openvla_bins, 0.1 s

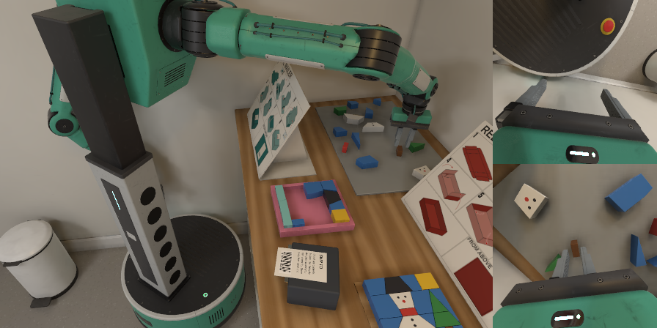R 527 -72 1111, 4 78 63, -96 -14 23, 23. L -465 174 1598, 5 78 63, -99 11 -6, 110. Base. Camera 1593, -5 -77 -63

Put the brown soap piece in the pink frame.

128 131 130 128 128 128 54 128 128 128 128 128 128 255 128 128 128
